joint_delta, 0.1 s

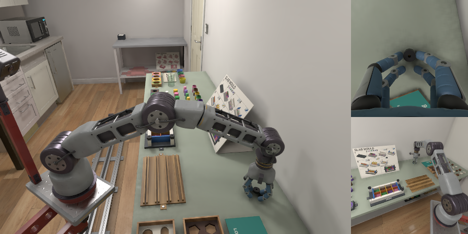R joints 63 58 53 1 69 19, 656 -661 16, 1 1 -100, 14 -99 -1, 25, tips 18 -20 147, 18 21 147, -18 17 147, -18 -17 147. Torso joints 296. Base. Camera -8 -715 708, 73 47 -50, 54 -84 -1

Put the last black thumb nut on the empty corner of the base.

R500500500500500500483t500511496i500484494m500487495r500513495
